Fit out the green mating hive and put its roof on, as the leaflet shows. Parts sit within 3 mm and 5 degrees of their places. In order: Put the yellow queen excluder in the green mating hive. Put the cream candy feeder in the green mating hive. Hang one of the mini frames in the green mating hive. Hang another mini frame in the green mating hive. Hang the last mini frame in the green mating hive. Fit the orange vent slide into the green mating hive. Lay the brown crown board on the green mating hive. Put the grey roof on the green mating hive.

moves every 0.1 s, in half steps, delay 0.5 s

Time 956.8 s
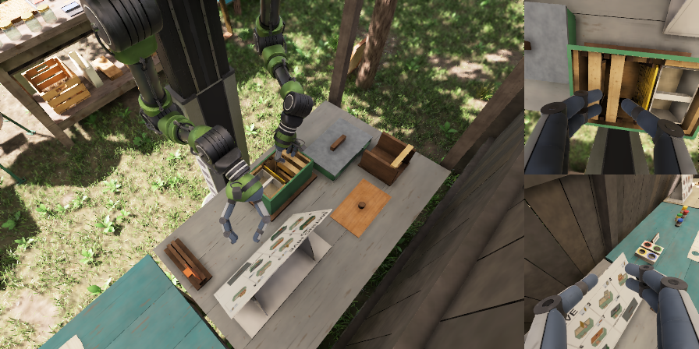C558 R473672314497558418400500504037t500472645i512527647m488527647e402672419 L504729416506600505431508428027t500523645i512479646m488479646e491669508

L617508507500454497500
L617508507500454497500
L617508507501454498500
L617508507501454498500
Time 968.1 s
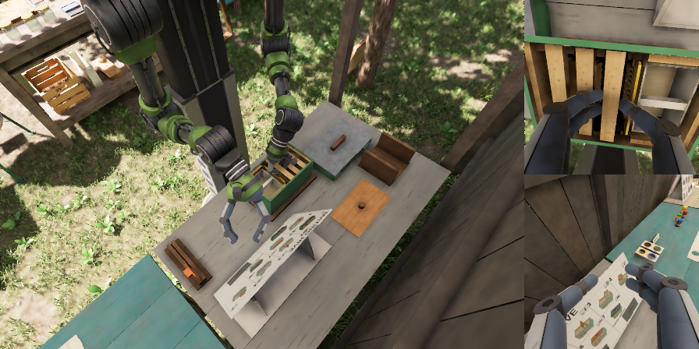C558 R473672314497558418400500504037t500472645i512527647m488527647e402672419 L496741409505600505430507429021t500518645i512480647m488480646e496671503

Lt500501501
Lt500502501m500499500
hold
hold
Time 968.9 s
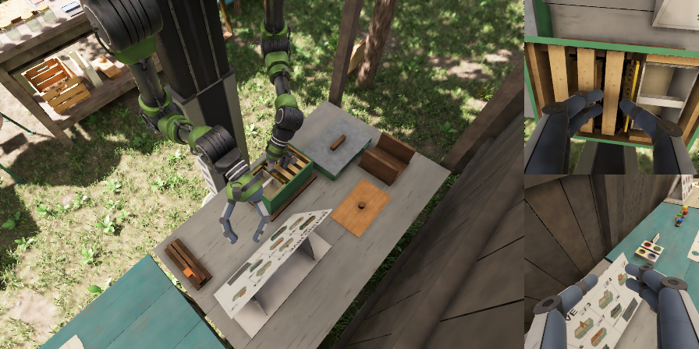C558 R473673314497558418400500504037t500472645i512527647m488527647e402672419 L496740409505600505430507429024t500521645i512480647m488480646e496671504

R471528496542510494500 L524420498493498492500t500507500i500493500m500493500
R468530496543510492500 L543420492486496485500
R465532496543510492500 L567420490480494480500t500504500i500496500
R465534496544510491500 L582422487475494476500
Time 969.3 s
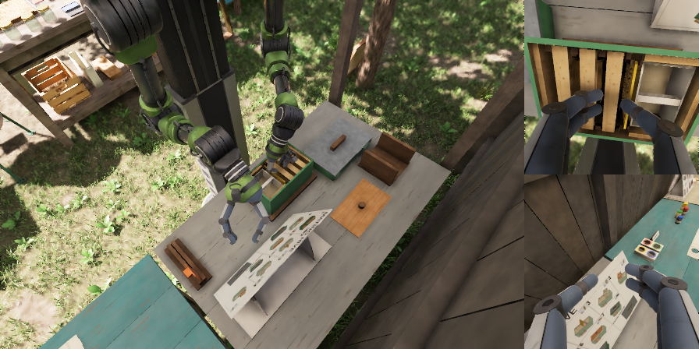C558 R472674314496561421400500505037t500472645i512527647m488527647e403672418 L496737409505600505430507429025t500522646i512479647m488479646e496671504

R464534495543512490500 L592424487472492474500
R462536494543512490500 L595426486472492471500
R462536494544512488500 L598428486473492470500
R460540493542510487500 L596426485474492471500
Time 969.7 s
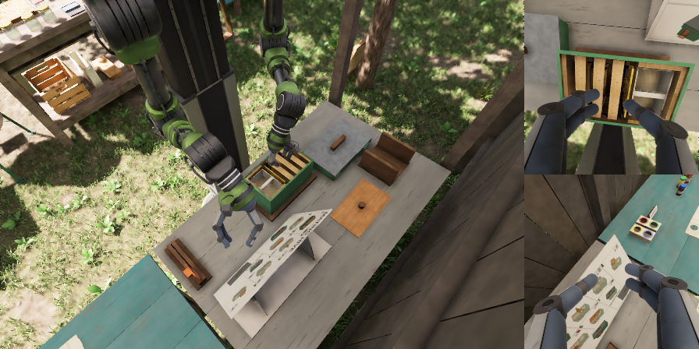C558 R467679314495578438401502511037t500472645i512527647m488527647e409674415 L500724408509600501431507428036t500527646i512474647m488474646e495670505

R459542494542510487500 L596426485474492471500
R456544495541510486500 L598426483473492470500
R455546494542510484500 L598428483474494468500
R452548494542510484500 L596428485474494468500
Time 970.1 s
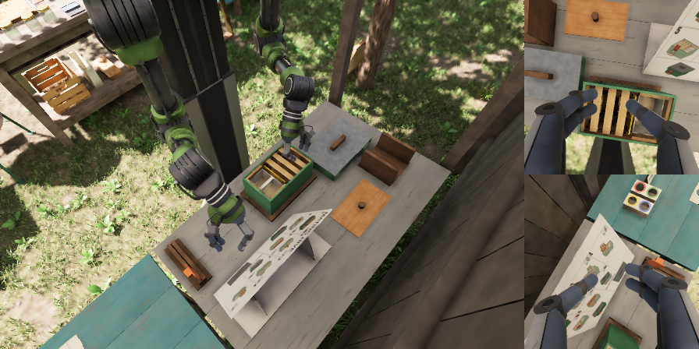C558 R461685313497592460402505519037t500472645i512527647m488527647e415674409 L516710405523596486435505424040t500529646i512472647m488472646e490669508

R449550494540510483500 L596426485476492469500
R448552496540512483500 L596426485476492469500
R444558495539512482500 L596428485476492469500
R440562493539510482500 L592432487477492470500
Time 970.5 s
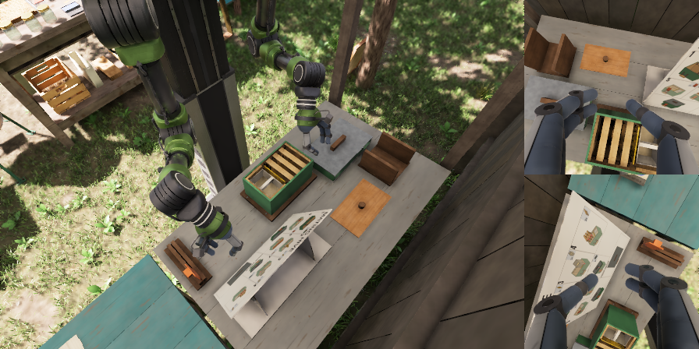C558 R455693313503599485404507526037t500472645i512527647m488527647e418675402 L533697402540587473439503421040t500529646i512472647m488472646e485669506

R435568494538510479500 L577444490482494474500
R429574494538510479500 L556458492486496479500
R422584494536510479500 L532476497
R416592495533510480500
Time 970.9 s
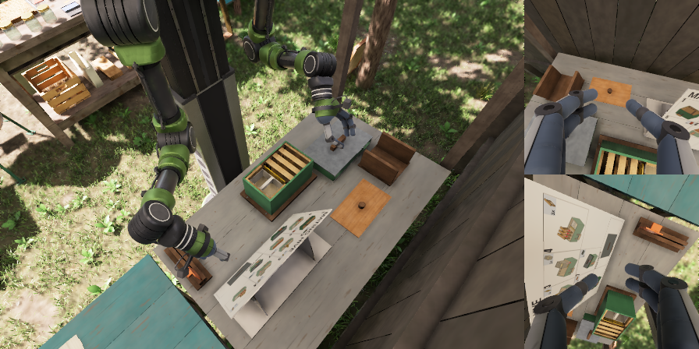C558 R446702312514599510407510534037t500472645i512527647m488527647e418674395 L551684398556574462443502418040t500529646i512472647m488472646e482670500

R414594495528508483500
R415592496522506487500
R428578499513504492500
R447558500508502496500
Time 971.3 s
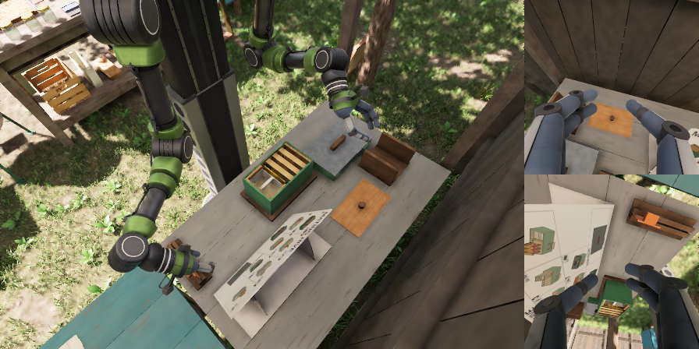C558 R436714311527591531411512543037t500472645i512527647m488527647e415673386 L565674395568559457446500416040t500529646i512472647m488472646e483672495

R469534502
hold
L501498506
hold
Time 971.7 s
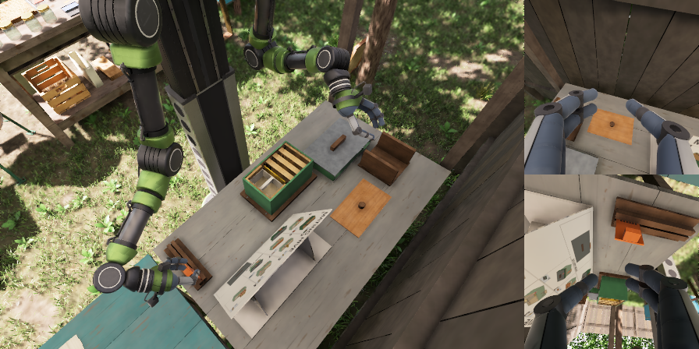C558 R421730310539580545414514550037t500472645i512527647m488527647e409670375 L567673395569557456446500416040t500529646i512472647m488472646e483672494

hold
hold
hold
hold
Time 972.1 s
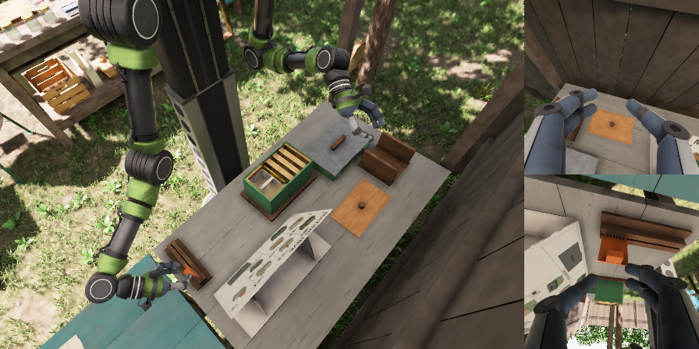C558 R414738310542577548415514551037t500472645i512527647m488527647e405667368 L567673395569557456446500416040t500529646i512472647m488472646e483672494

hold
L501498506
hold
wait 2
R500516503
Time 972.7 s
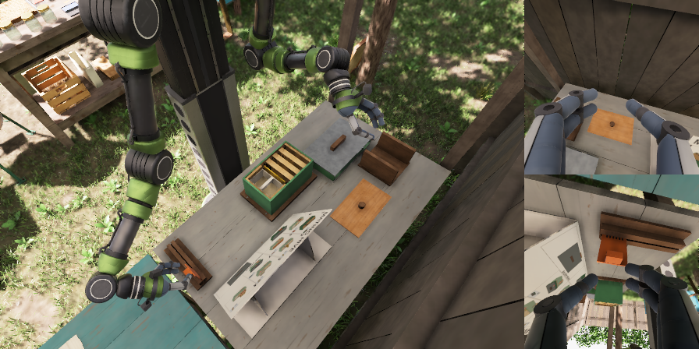C558 R414738310541578548415514551037t500472645i512527647m488527647e405667368 L567673395569557456446500416040t500529646i512472647m488472646e483672494

R502536504500498500500
R502546504
R500544503
R500538503
R499532504
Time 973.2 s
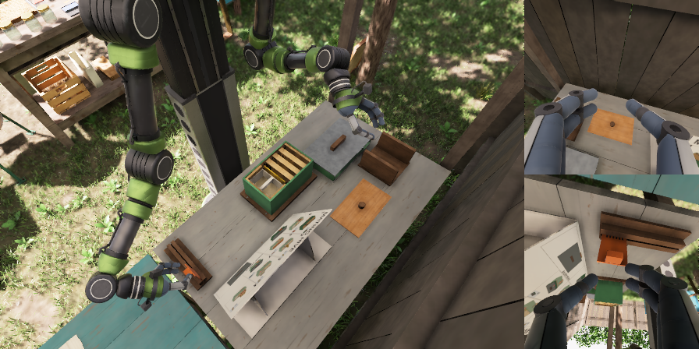C558 R414738310541578548415514551037t500472645i512527647m488527647e405667368 L567672395569557456446500416040t500529646i512472647m488472646e483672494

R499522504
hold
hold
Rt500504500i500495500m500496500
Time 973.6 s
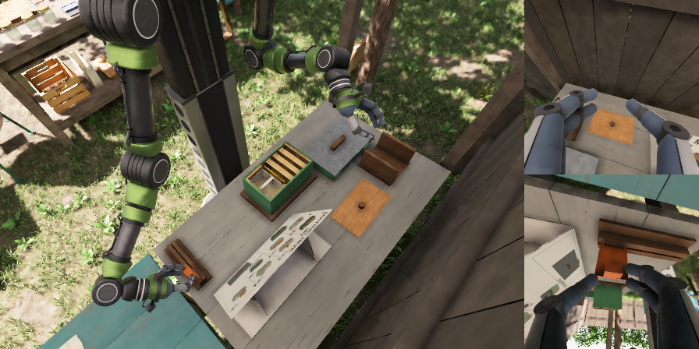C558 R415745310541577548415514550037t500472645i512527647m488527647e403666365 L567672395569557456446500416040t500529646i512472647m488472646e483672494

Rm500495500 L500500503
Rt500504500i500495500m500495500
Rt500504500i500495500m500495500
Rt500499500i500495500m500500499
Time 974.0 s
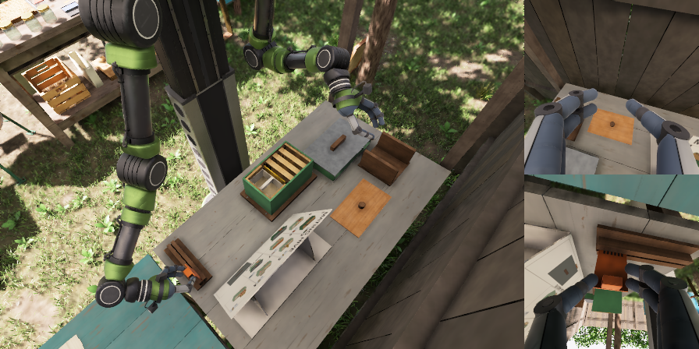C558 R415749310541577548415514550037t500472645i512527647m488527647e402664362 L567672395569557456446500416040t500529646i512472647m488472646e483672494

Rt500499500i500495500
Ri500495500
Ri500495500
Ri500494500m500501501
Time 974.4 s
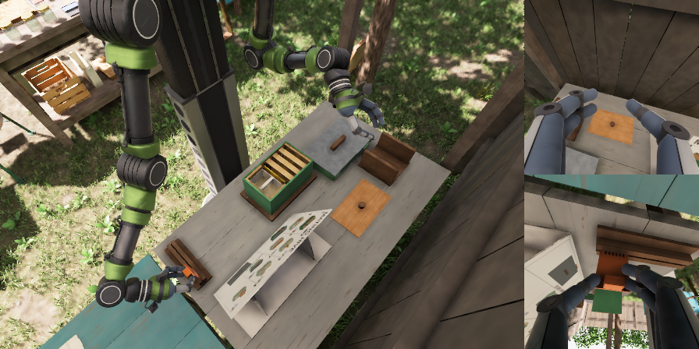C558 R415749310541578548415514550030t500475645i512522647m488523647e402664362 L567673395569557456446500416040t500529646i512472647m488472646e483672494

Ri500494500
Ri500494500
Ri500494500
Ri500494500
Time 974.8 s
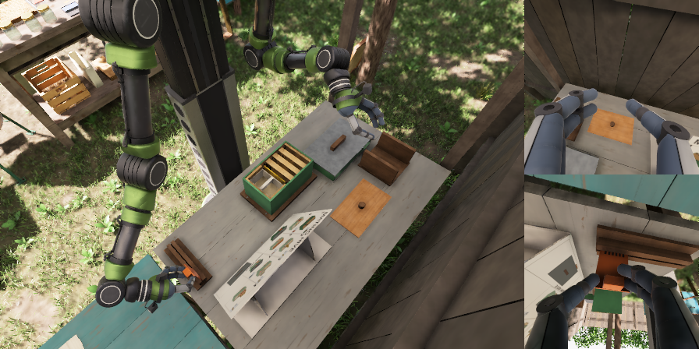C558 R415749310541578548415514550028t500474646i512516647m488523646e402664362 L567673395569557456446500416040t500529646i512472647m488472646e483672494

Rt500508497i500495497m500493498
Rt500504500i500497500m500496500
Rt500501500i500499500m500499500
Rt500509498i500494498m500492498
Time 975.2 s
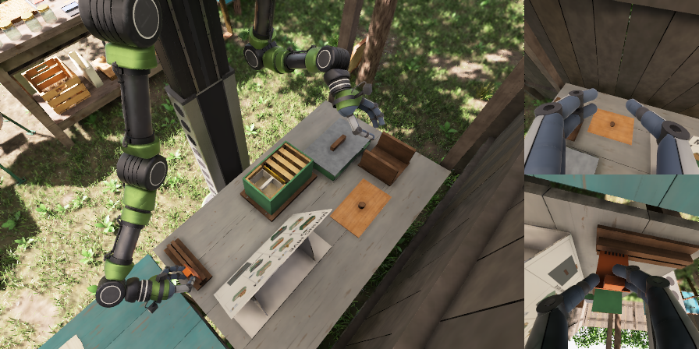C558 R415749310541578548415514550025t500474646i512509647m488524647e402664362 L567673395569557456446500416040t500529646i512472647m488472646e483672494

Rt500517494i500488494m500486496
Rt500521492i500486493m500483494
hold
Rt500515494i500493497m500482494
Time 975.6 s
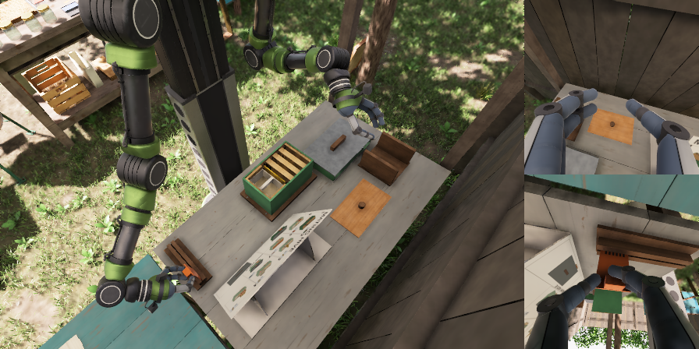C558 R415749310541578548415514550021t500476645i512504646m488524647e402664362 L567673395569557456446500416040t500529646i512472647m488472646e483672494

Ri500495498m500480493
Rt500515494i500496499
hold
Rt500513495i500498500m500482494
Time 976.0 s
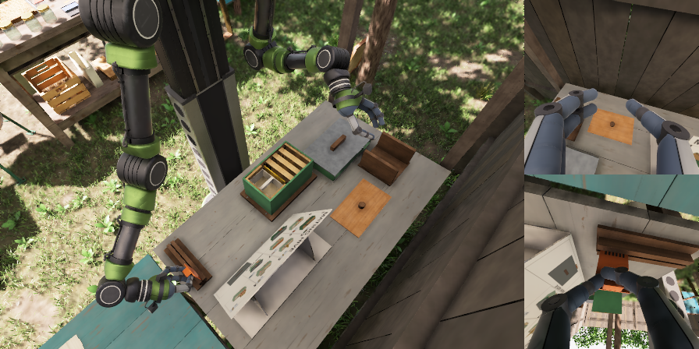C558 R415749310541578548415514550007t500484643i512493641m488522646e402664362 L567673395569557456446500416040t500529646i512472647m488472646e483672494

R500486503t500509497i500501501m500485495
R500464503
R502436504t500510497
R506410505
R508414506495496504500
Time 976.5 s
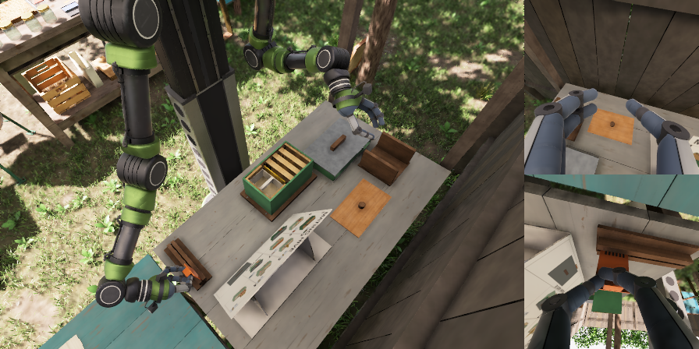C558 R415749310541578548415514550006t500484643i512491641m488521646e402664362 L567673395569557456446500416040t500529646i512472647m488472646e483672494

R504440505486490509500t500512495i500499500m500483495
R496472505478484516500t500514494i500497499m500481494
R492492504472480521500t500516493i500496498m500479493
R492500504469476522500
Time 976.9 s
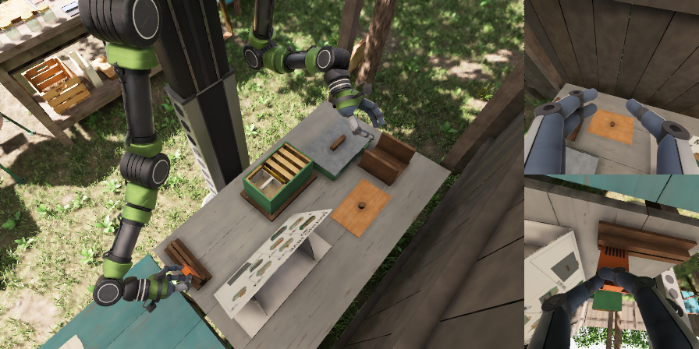C558 R415744310541578548415514550006t500483644i512492642m488521646e404666365 L567673395569557456446500416040t500529646i512472647m488472646e483672494

R494500505469474522500t500516493i500495498
R496498505469474522500
R496494505470472523500
R498490503470472523500i500495496
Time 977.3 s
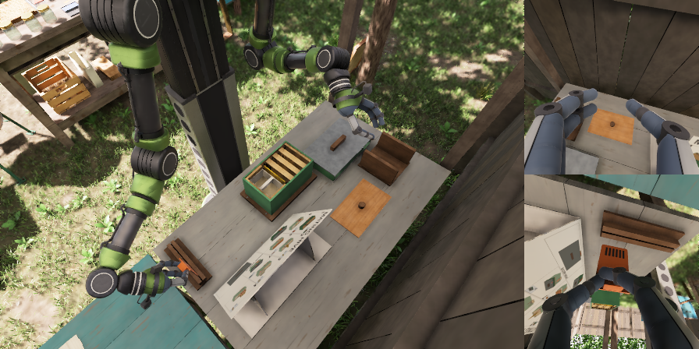C558 R415733310535583544412513545006t500484644i512492642m488521647e407669373 L567673395569557456446500416040t500529646i512472647m488472646e483672494

R497486500470470523500
R498484499472470521500
R500482497473468522500
R501478496473468522500
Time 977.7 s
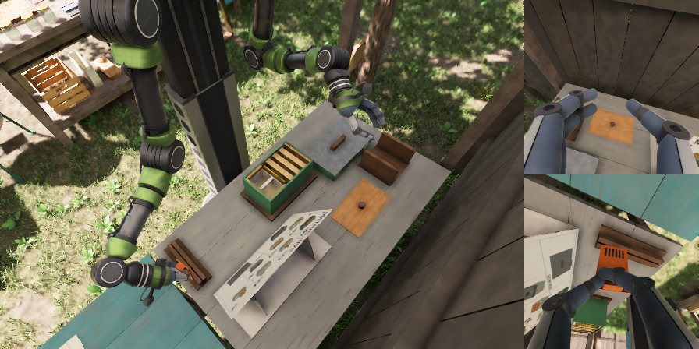C558 R413734310517594531405507530005t500484644i512491642m488521647e411672380 L567673395569557456446500416040t500529646i512472647m488472646e483672494

R504474495473468522500
R504472495474468521500
R505468494474468521500
R509466492476466522500
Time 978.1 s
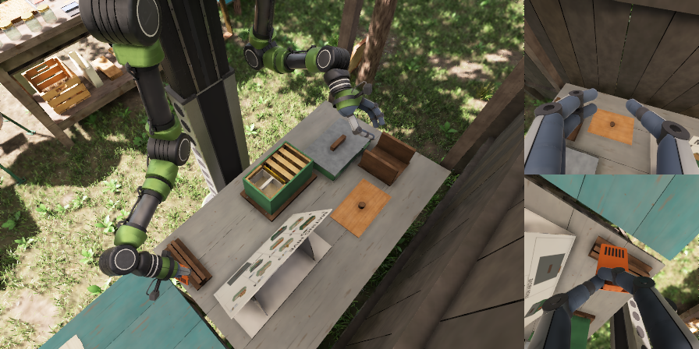C558 R413732310499599515401497512005t500484643i512490641m488521647e414673387 L567673395569557456446500416040t500529646i512472647m488472646e483672494

R510462490476466522500
R513460490477466520500
R516458489477466520500
R517456488477464520500
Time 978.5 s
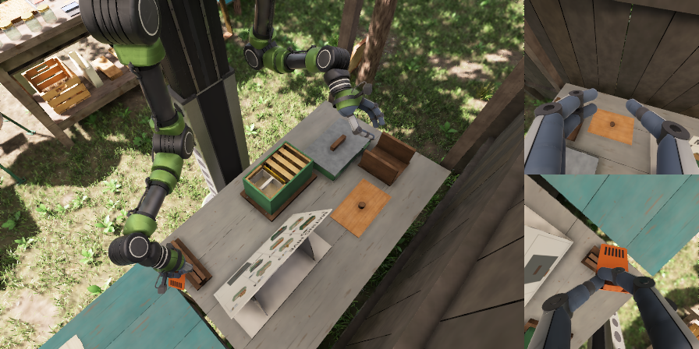C558 R413728308485599498401485494005t500484643i512490641m488521647e416674393 L567673395569557456446500416040t500529646i512472647m488472646e483672494

R521456488477464520500
R522452487477464520500
R526450489479464522500
R528450489479464522500
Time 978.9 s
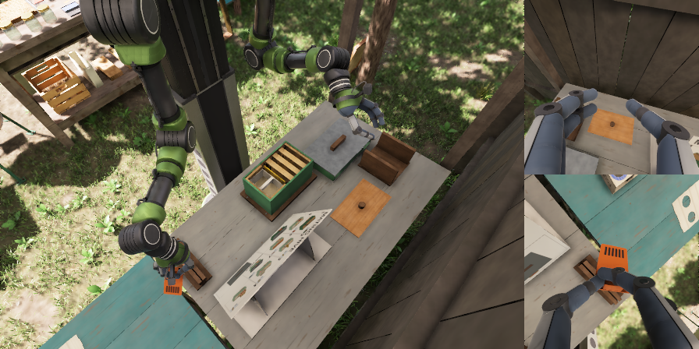C558 R414722306474594480407470478005t500484643i512490641m488521647e417675398 L567673395569557456446500416040t500529646i512472647m488472646e483672494

R532450491479464522500
R535452494480462520500
R537452498482462521500
R540454500482462521500
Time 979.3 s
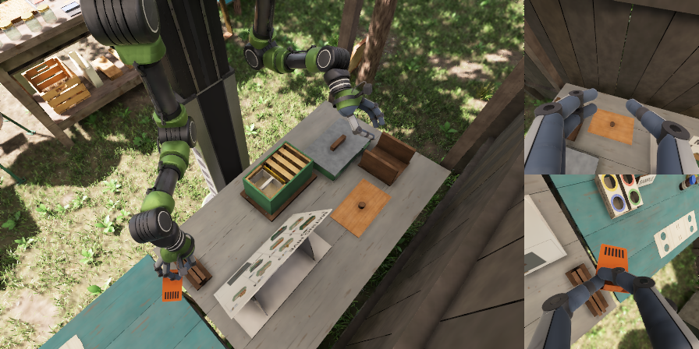C558 R418714302469587461418455464005t500484643i512490641m488521647e417675402 L567673395569557456446500416040t500529646i512472647m488472646e483672494

R542458504484462521500
R544462508484462521500
R546464512486460522500
R549466514486460522500
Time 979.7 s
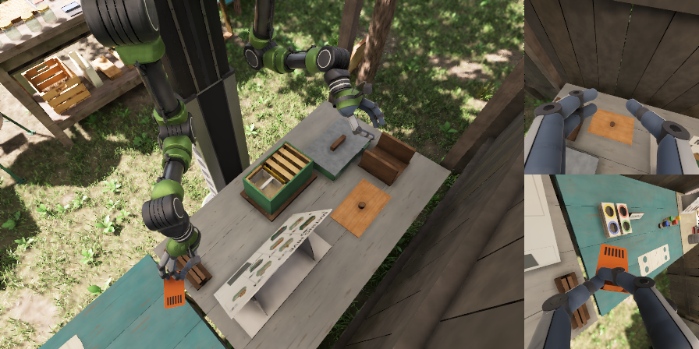C558 R423706300469577444434440454005t500484643i512490641m488521647e417675406 L567673395569557456446500416040t500529646i512472647m488472646e483672494

R550470517489460522500
R552474521489460522500
R554478525490460523500t500515494m500478492
R554480528490460523500
